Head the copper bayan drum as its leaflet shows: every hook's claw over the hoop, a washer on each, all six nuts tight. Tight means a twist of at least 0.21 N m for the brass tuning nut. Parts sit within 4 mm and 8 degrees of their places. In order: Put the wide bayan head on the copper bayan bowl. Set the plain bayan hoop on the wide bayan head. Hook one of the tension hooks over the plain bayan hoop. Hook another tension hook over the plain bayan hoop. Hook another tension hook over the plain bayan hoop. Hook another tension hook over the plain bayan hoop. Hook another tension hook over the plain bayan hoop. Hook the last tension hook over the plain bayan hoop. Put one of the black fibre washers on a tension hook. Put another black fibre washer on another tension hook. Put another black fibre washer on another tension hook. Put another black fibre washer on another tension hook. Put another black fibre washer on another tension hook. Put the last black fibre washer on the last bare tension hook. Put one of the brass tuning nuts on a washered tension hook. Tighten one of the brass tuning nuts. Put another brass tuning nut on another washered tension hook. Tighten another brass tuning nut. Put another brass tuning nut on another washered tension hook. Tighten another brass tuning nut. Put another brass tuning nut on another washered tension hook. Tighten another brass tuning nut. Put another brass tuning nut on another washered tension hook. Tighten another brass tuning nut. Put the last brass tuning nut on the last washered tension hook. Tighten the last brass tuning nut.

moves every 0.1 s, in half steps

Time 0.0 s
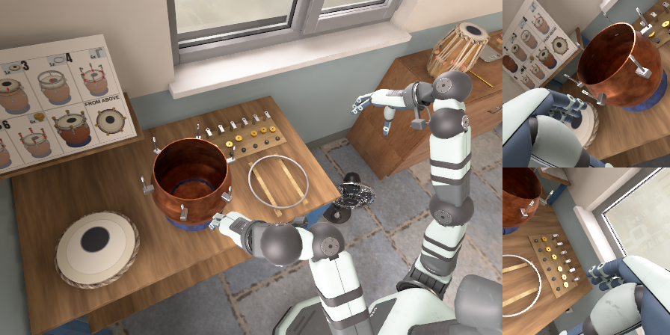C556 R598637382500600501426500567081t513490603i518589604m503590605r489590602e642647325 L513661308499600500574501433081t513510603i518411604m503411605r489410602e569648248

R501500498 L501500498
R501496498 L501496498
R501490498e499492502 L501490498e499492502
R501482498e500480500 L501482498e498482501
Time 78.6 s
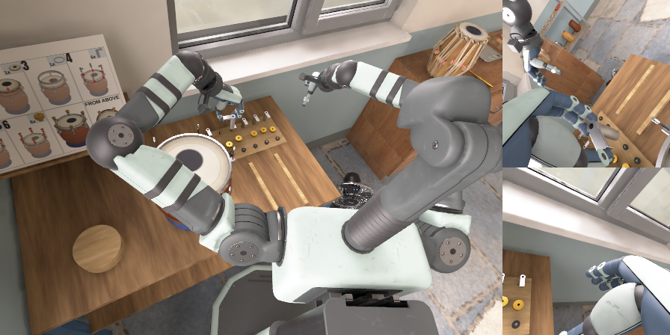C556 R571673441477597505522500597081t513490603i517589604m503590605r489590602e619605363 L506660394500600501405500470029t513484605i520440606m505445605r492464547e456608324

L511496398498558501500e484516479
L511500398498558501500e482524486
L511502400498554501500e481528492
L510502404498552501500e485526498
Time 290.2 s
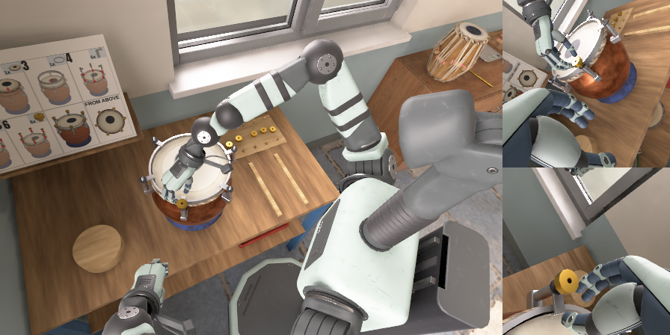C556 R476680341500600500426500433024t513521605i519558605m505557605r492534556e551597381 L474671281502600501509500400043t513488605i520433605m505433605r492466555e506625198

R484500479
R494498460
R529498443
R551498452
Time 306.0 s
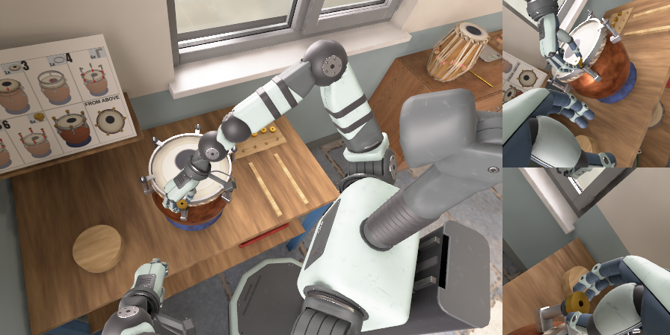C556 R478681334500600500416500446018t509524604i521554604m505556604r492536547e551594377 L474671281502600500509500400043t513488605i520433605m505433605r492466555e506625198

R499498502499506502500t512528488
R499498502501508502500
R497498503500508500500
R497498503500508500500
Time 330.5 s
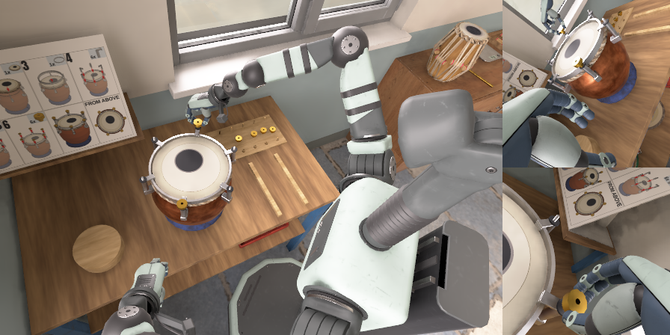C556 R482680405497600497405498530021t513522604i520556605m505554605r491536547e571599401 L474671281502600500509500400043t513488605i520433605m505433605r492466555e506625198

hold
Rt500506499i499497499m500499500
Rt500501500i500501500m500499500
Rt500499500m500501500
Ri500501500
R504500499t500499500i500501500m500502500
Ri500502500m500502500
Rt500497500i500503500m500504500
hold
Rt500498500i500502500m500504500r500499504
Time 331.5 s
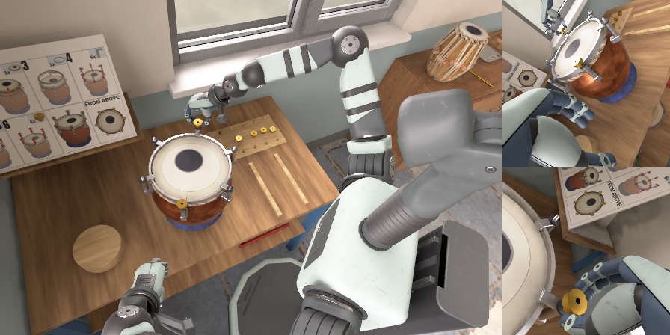C556 R482680405497600497405498530029t513518604i520560605m505559605r491536547e571599401 L474671281502600500509500400043t513488605i520433605m505433605r492466555e506625198

Rr500498505
R494498491501500498500r500498506
R476498473503500495500r500499504
R484500463505500495500t500503500i500497500m500497501r500499504
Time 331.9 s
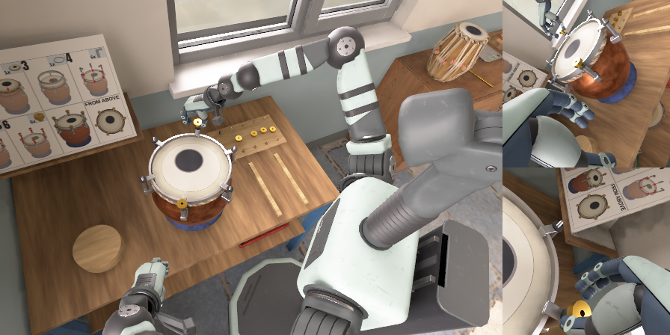C556 R479680402499600498405499530031t513518605i520561605m505561605r491534554e567598398 L474671281502600500509500400043t513488605i520433605m505433605r492466555e506625198

R514500467t500505499i499498500m500499500r500500502
R536498505t500509498i499496499m500497499r500500499
R543498561t500501500i500499500m500499500r500500501
R522500577t500500501r500500501e523520531
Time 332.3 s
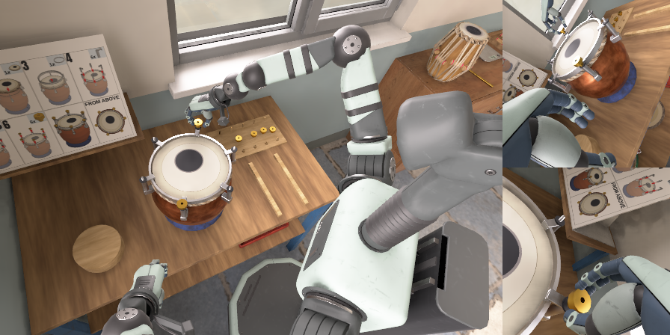C556 R484679406499600500404499530027t513523604i521563606m506562606r491534555e571597399 L474671281502600501509500400043t513488605i520433605m505433605r492466555e506625198

R493504551t500502500i499496500m499491498r501500500
R471502499t501508498i498491498m500494498r500500497
R465498445t500499500i500499500m500499500r501500500
R486498429t500496501r500500501
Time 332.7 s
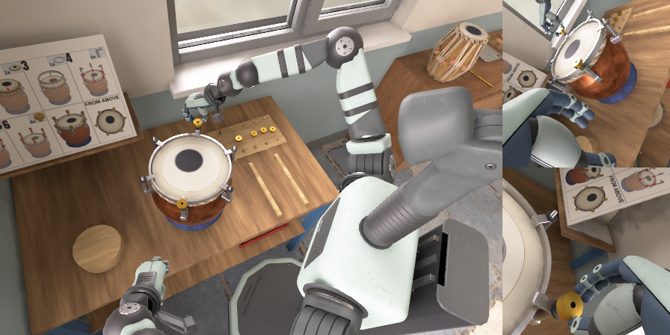C556 R480680405500600500405500531025t503518604i520556605m505556604r492534554e567599399 L474671282502600500509500400043t513488605i520433605m505433605r492466555e506625198

R511496439t506498501
R531496492500500500500t508504500
R540500558t502502500m500501500
R523502579t501501500
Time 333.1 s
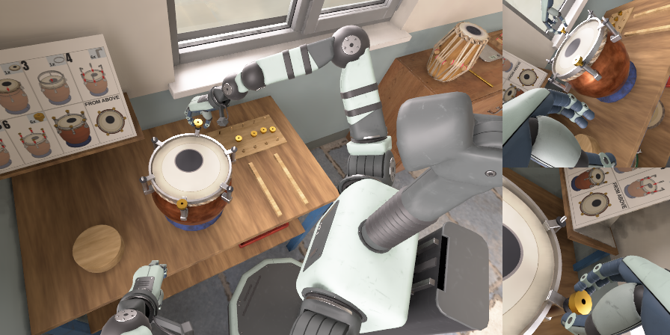C556 R484679405500600500404500529029t513521604i522562606m506562606r492534555e571598399 L473671280502600501510501400043t513488605i520433605m505433605r492466555e506625198

R494504555m499493498
R471502501i498494499
R465498445i499498500m500499500
R486496429
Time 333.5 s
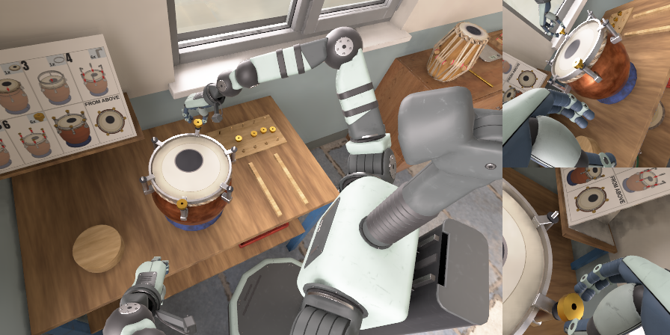C556 R480680404501600499405501530030t506515605i520557605m505557605r492534555e567599398 L474671282502600500509500400043t513488605i520433605m505433605r492466555e506625198

R514496443e505492495
R534498497t505506500
R540500560t501502500
R522500577
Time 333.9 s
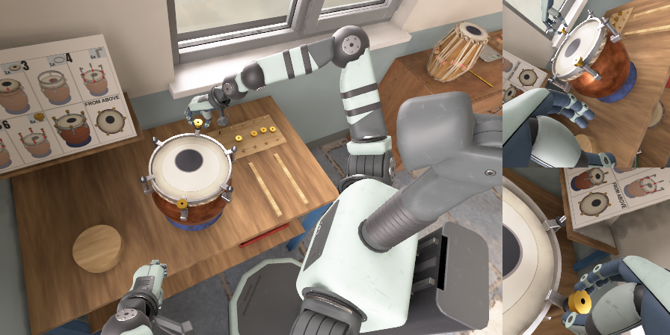C556 R484679406500600500404500529028t513521605i521562606m506561606r492534555e571598400 L474671281502600501510500400043t513488605i520433605m505433605r492466555e506625198

R493504553i500499500
R471502499i499495499
R466498447
R486498431
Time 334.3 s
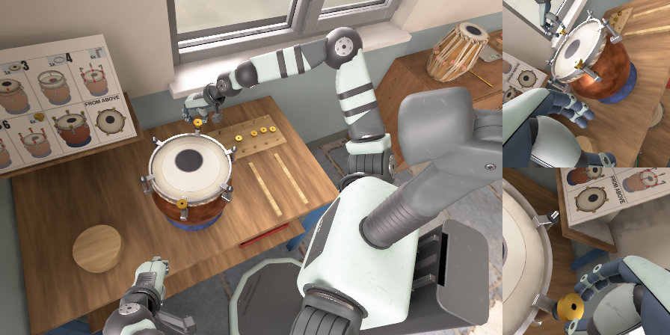C556 R480680404501600499405501530030t506515605i520557605m505558605r492534555e567599399 L474671282502600500509500400043t513488605i520433605m505433605r492466555e506625198

R514496443
R534496495t506506499
R540500558t502502500
R523502579
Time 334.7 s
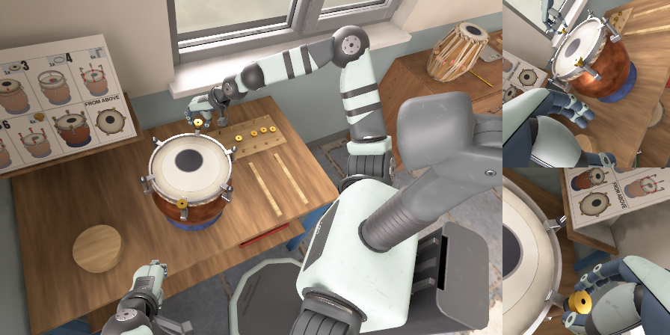C556 R484679405500600500404500529028t513522604i521562606m506562606r492534555e571598400 L474671280502600501510501400043t513488605i520433605m505433605r492466555e506625198

R494504555t499499500
R473500501
R465498445
R475498436
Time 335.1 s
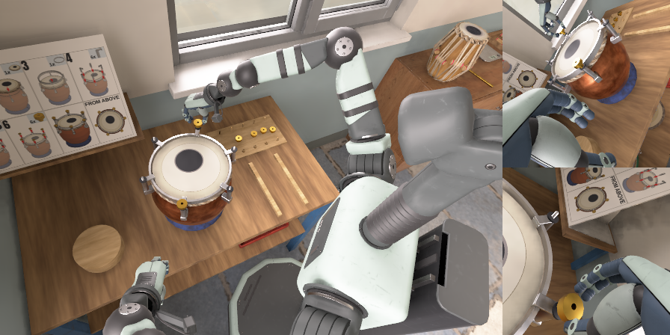C556 R480680404501600499405501530031t506514604i520557605m505557605r492534555e567599398 L474671282502600500509500400043t513488605i520433605m505433605r492466555e506625198

R487496456t506504500
Rt506508500
Rt502503500
Rt500501500
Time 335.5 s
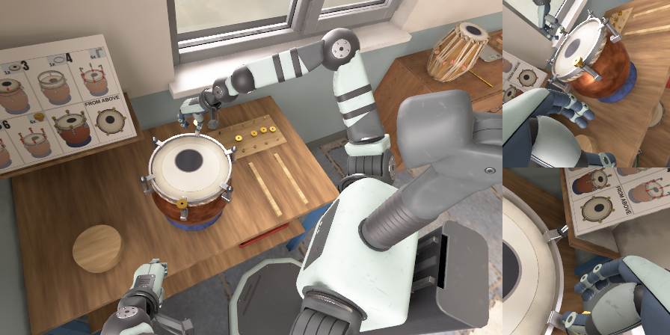C556 R478680401500600499405500530024t513521605i520557605m505557605r492534555e564598396 L474671281502600500509500400043t513488605i520433605m505433605r492466555e506625198

hold
hold
R504498499
Re500506506
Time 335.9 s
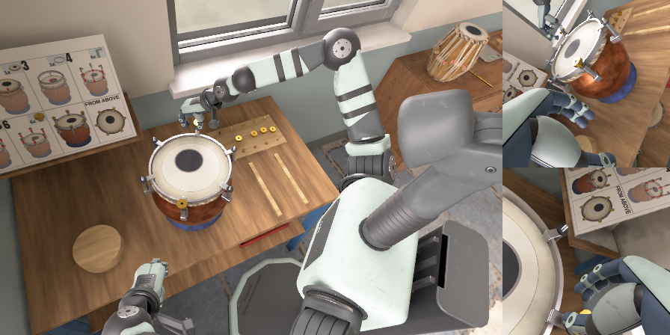C556 R478680401500600499405500530024t513521605i520557605m505557605r492534555e565598396 L474671281502600500509500400043t513488605i520433605m505433605r492466555e506625198

hold
R503498503
hold
R506498498
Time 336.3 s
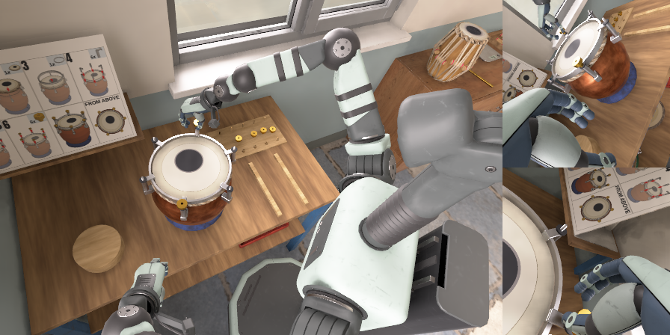C556 R478680401500600499405500530024t513521605i520557605m505557605r492534555e565599397 L474671281502600500509500400043t513488605i520433605m505433605r492466555e506625198

R522498488
R537498490
R542500533
R534500574
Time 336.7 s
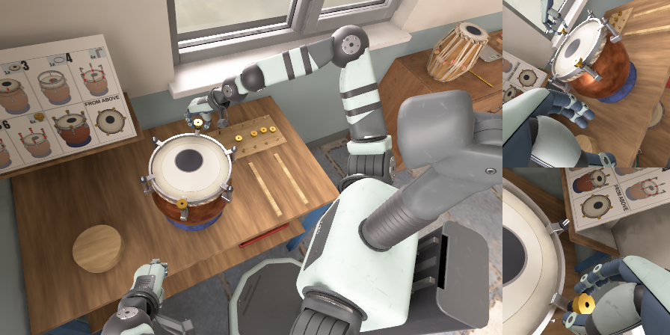C556 R484679403499600499404499529028t513521605i520559606m507565607r492534555e570598399 L474671281502600501509500400043t513488605i520433605m505433605r492467555e506625198

R507504568
R481504530m499494499
R466500472m500499500
R472498433
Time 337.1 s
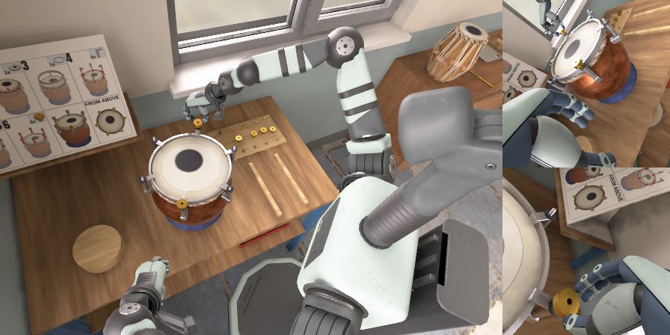C556 R480680406501600499405501530027t508518605i520557605m505557605r492534555e568599400 L474671282502600500509500400043t513488605i520433605m505433605r492466555e506625198

R500496436
R526496464t506506500
R541500529
R534500576t501501500
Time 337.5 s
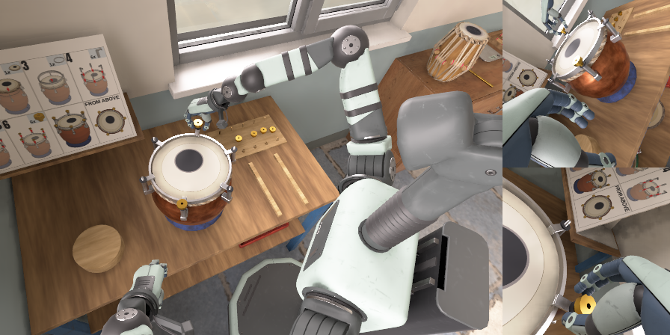C556 R484679403499600499404500529028t513521605i520559606m507565607r492534555e570597399 L474671280502600501509501400043t513488605i520433605m505433605r492466555e506625198

R508504572e508522525
R481504532m499494498
R468498473m500499500
R472496431
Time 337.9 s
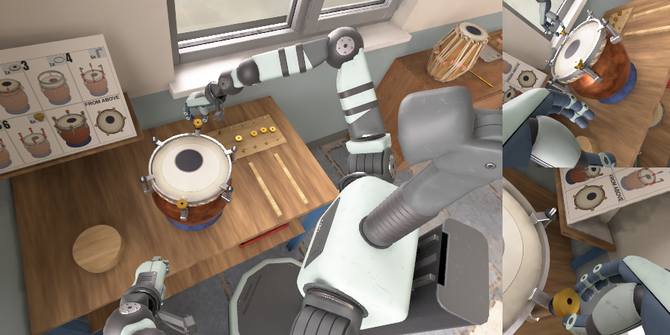C556 R481680406501600499405501530027t508518605i520557605m505557605r492534555e568600400 L474671282502600500509500400043t513488605i520433605m505433605r492466555e506625198

R500496436
R526496464
R539500529
R534500576
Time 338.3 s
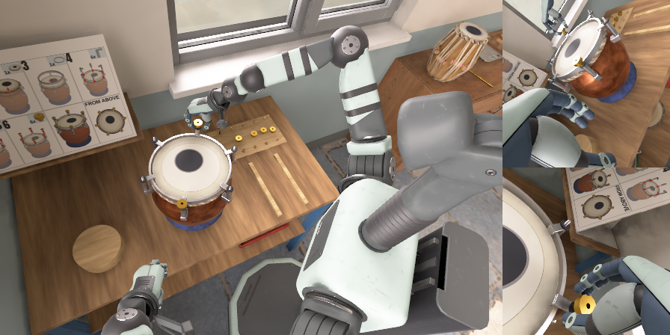C556 R484679403499600499404500529028t513521605i520559606m507565607r492534555e570598399 L474671280502600501509501400043t513488605i520433605m505433605r492466555e506625198

R508504572m498495498
R481504532m499494498
R468498471m500499500
R474498432
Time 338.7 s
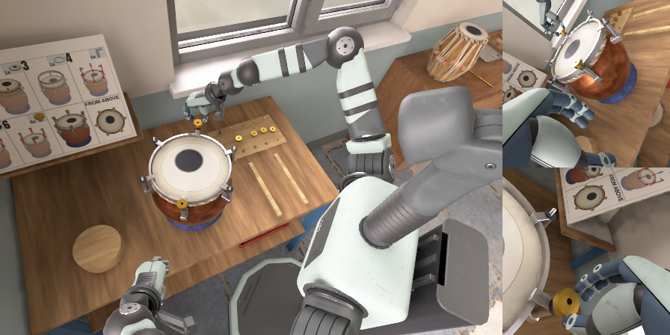C556 R481680406501600499405501530027t508518605i520557605m505557605r492534555e568600400 L474671282502600500509500400043t513488605i520433605m505433605r492466555e506625198

R500498436
R524496465
R539498529
R535500578
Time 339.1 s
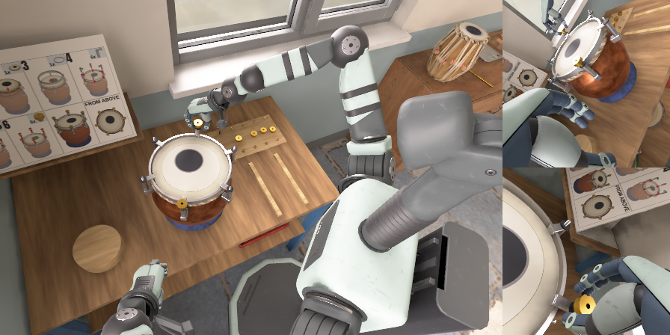C556 R484679403499600499404500529028t513521605i520559606m507565607r492534555e570598399 L474671280502600501509501400043t513488605i520433605m505433605r492466555e506625198

R508504572m498495498e508522525
R481504532m499495498
R468500471
R474498430
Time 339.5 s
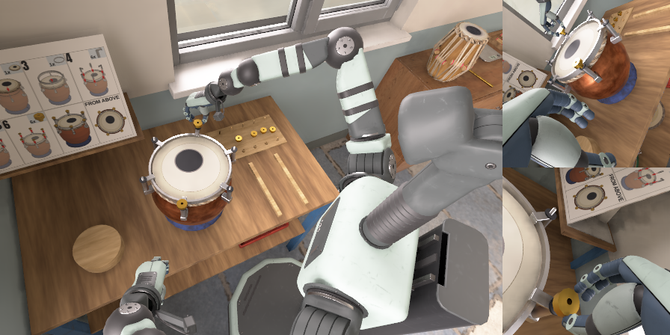C556 R481681406501600499405501530027t508518605i520557605m505557605r492534555e568600400 L474671282502600500509500400043t513488605i520433605m505433605r492466555e506625198

R499496434
R524496465
R541500529
R539500577
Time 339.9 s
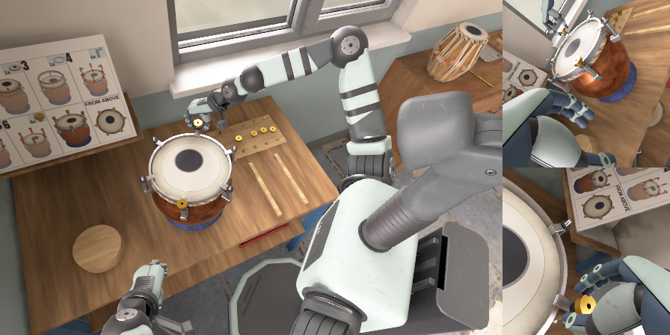C556 R484680403499600499404500529028t513521605i520558606m507565607r492534555e570598399 L474671280502600501509501400043t513488605i520433605m505433605r492466555e506625198

R529502571
R522504536m499494499
Ri499494499m500499500
Ri500499500
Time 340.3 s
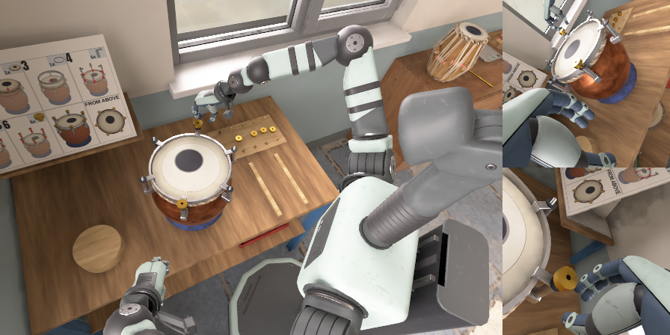C556 R487680410500600499405500530023t513521605i520557605m505557605r492534555e574599403 L474671282502600500509500400043t513488605i520433605m505433605r492466555e506625198

hold
hold
R500500500
R498500499i500501500
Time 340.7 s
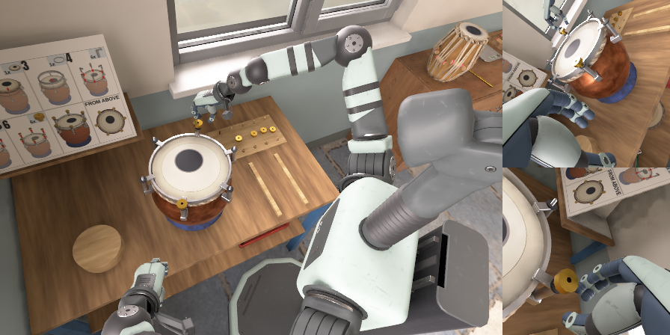C556 R486680410500600499405500530023t513521605i520557605m506557605r492534555e574599402 L474671281502600500509500400043t513488605i520433605m505433605r492466555e506625198

Ri500501500
R499500498
hold
hold
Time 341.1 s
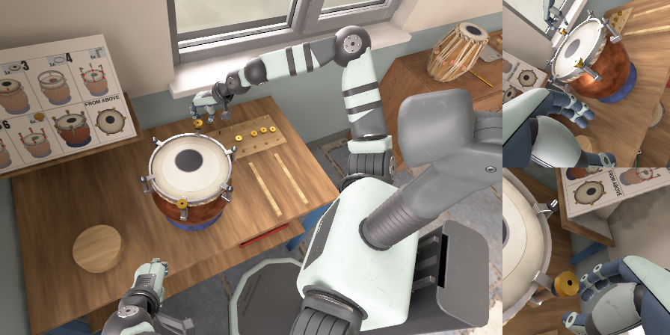C556 R486681409500600499405500530024t513521605i520558605m506557605r492534555e573600402 L474671281502600500509500400043t513488605i520433605m505433605r492466555e506625198

R485500504i501500500
R469500500501500502500
R464500466
R475498434
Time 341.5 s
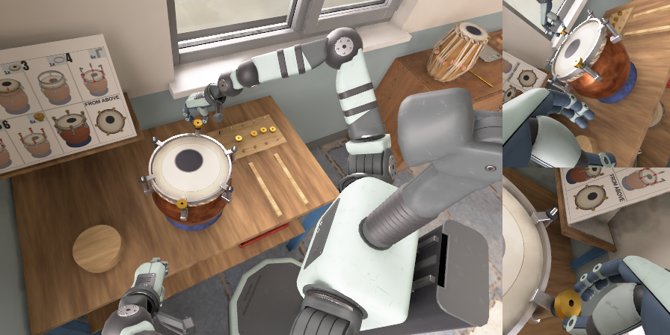C556 R480681406500600500405500530029t507516605i521558605m506557605r492534555e568600400 L474671282502600500509500400043t513488605i520433605m505433605r492466555e506625198

R502496437i499500500
R526496466t506507499
R540498527e535504524
R534498574t500501500e536516534
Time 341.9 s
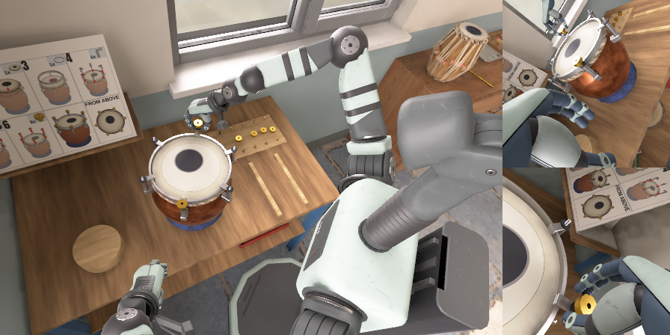C556 R483680403499600500404499529028t513522604i520559606m507564607r492534555e570598400 L474671280502600501509501400043t513488605i520433605m505433605r492466555e506625198

R508502572e507518519
R481504532i499495499m499495498e473514499
R468498471m499499500e458502480
R472498431502500499500e461492471
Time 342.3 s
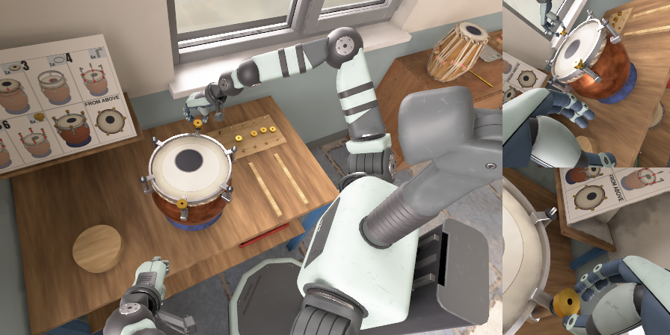C556 R480681406500600500405500530027t507518605i520558605m505558605r492534555e568600401 L474671282502600500509500400043t513488605i520433605m505433605r492466555e506625198

R499498434
R526498464t507506500
R541498529
R534500576t501501500
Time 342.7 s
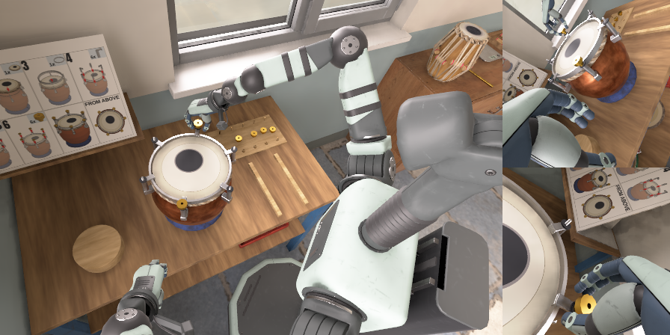C556 R484680403499600500404499529028t513521605i520559605m506565607r492534555e570598400 L474671280502600501509501400043t513488605i520433605m505433605r492466555e506625198

R508502572
R481504532m500495498
R466498472
R472498433
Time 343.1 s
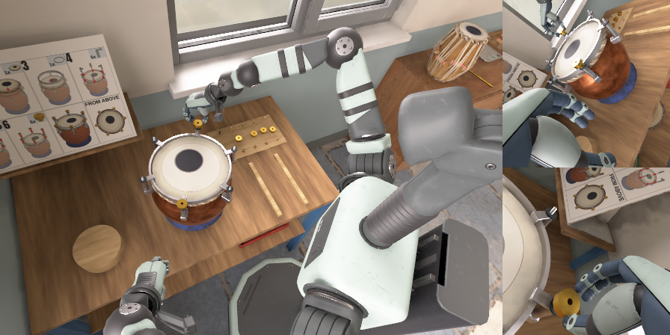C556 R480681406500600500405500530027t507518605i520558605m505557605r492534555e568600400 L474671282502600500509500400043t513488605i520433605m505433605r492466555e506625198

R501498434
R525496460
R539498529
R535500578m500501500
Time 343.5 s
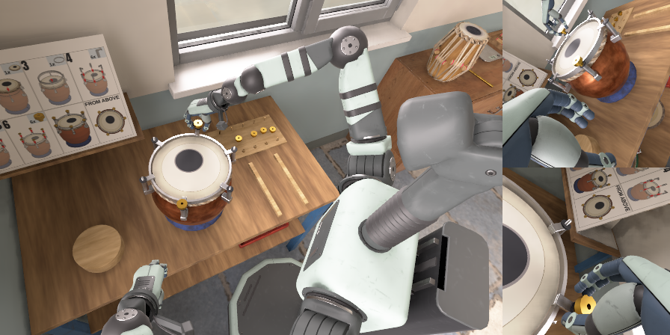C556 R483680403499600500404499529028t513521605i520558605m507565606r492534555e570598399 L474671280502600501509501400043t513488605i520433605m505433605r492466555e506625198

R510504572m499495499
R482504536m499494499
R466498474m500498500e459506484
R472498433
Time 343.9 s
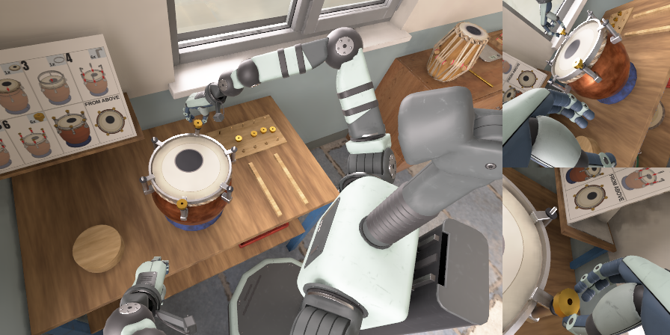C556 R480681407500600500405500530026t507519605i520558605m505557605r492534555e568600400 L474671282502600500509500400043t513488605i520433605m505433605r492466555e506625198

R502498435
R525496460t509504500i500501500m500502500
R538498527t503498499i500505500m500506500
R534500576t501495499
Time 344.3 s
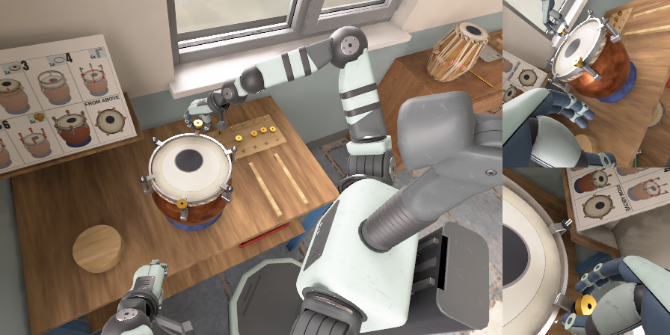C556 R484680403499600500404499529032t513519604i520561605m507566606r492534555e570598400 L474671280502600501509501400043t513488605i520433605m505433605r492466555e506625198

R513502573500490500500t500496500i500504500m499501499
R487502530500478500500m499499500
R481498492500468500500
R491496471500464500500m500499500
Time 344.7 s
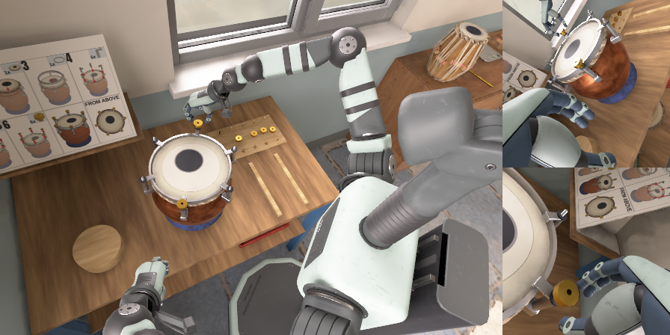C556 R482681408500600500401500511035t513516605i520563605m505564605r492534555e571602403 L474671282502600500509500400043t513488605i520433605m505433605r492466555e506625198

R499496473500464500500m500499500
R504498483500466500500
R504500493500480500500
hold
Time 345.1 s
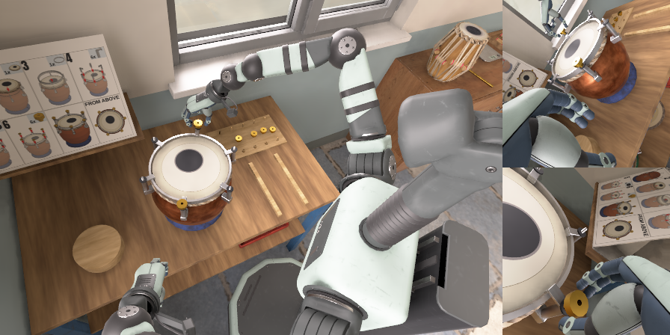C556 R482681405500600500400500492035t513516605i520563605m505563605r492534555e572602404 L474671281502600500509500400043t513488605i520433605m505433605r492466555e506625198

hold
hold
hold
hold
R504498501
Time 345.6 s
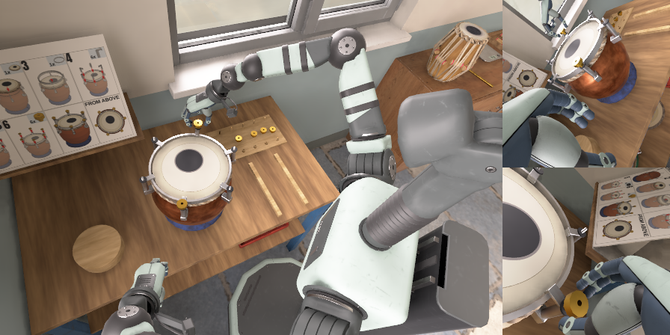C556 R482681405500600500400500493035t513516605i520563605m505563605r492534555e571602404 L474671281502600500509500400043t513488605i520433605m505433605r492466555e506625198

R506498500
hold
hold
hold
R501498502t500502500m500499500
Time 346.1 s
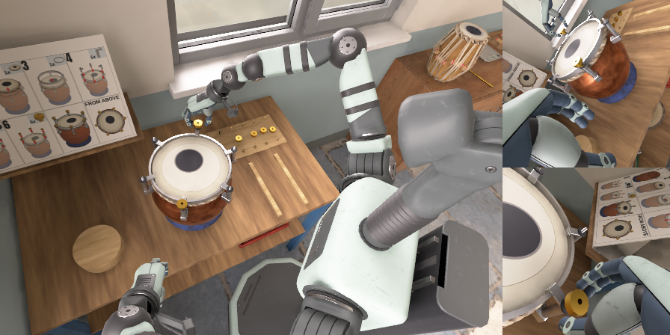C556 R483681405500600500400500493035t513516605i520563605m505563605r492534555e572602404 L474671281502600500509500400043t513488605i520433605m505433605r492466555e506625198

R499500502t500508499i500497500m500496499r500500499
R500500500t500503500m500497500r500500501
Rt500505500i500495500m500495500
Rt500503500i500495500m500496500r500500501
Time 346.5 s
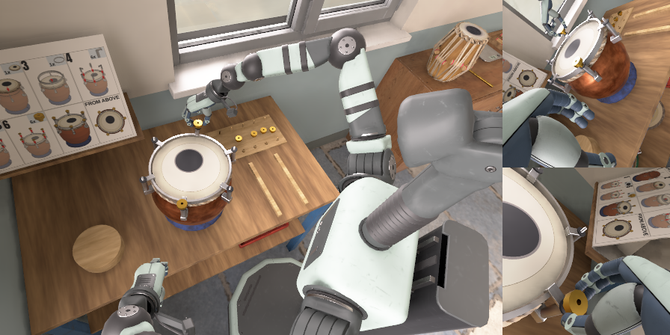C556 R482681405500600500400500493026t513520604i520559605m505559605r492534556e571603404 L474671281502600500509500400043t513488605i520433605m505433605r492466555e506625198

Rt500504500i500495500m500495500
Rt500499500i500495500m500495500
Rt500504499i500498499m500498499
Rt501517495i499493498m500494497r500500498
Rt503528490i498488496m499489495
Rt503530487i498486495m499487494r500500497
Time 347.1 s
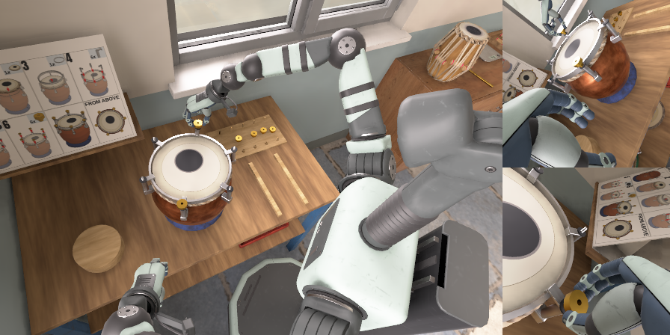C556 R482681405500600500400500493020t513523604i520556605m505556605r492534555e571602404 L474671281502600500509500400043t513488605i520433605m505433605r492466555e506625198

Rt503529488i498485495m499486494
Rr500500498
Rr500500498
R501498502501510502500r500500498
R502498501501522502500
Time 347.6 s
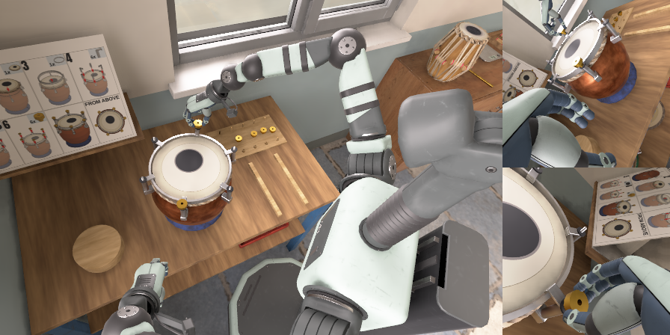C556 R482681405500600500400500495019t513524604i520555605m504555605r492534551e572602404 L474671281502600500509500400043t513488605i520433605m505433605r492466555e506625198

R502498501500530500500r500500498
R502498501500532500500
R502498501500532500500e490496492
R501498502500530500500r500501498
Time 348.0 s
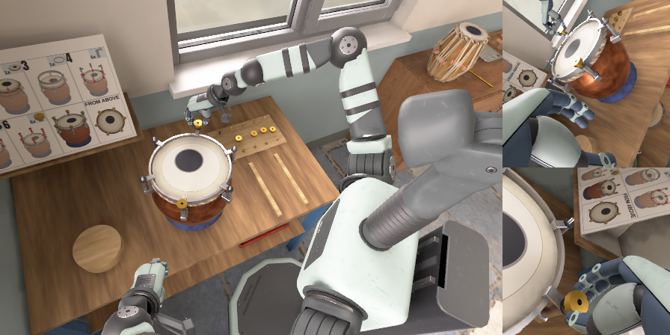C556 R482681405500600500402500518018t510524604i521555605m504555604r492534550e570601402 L474671281502600500509500400043t513488605i520433605m505433605r492466555e506625198

R501498502500524500500
R501498504500520500500
R501498504500520500500t509528488r500501499
R503498503500518500500
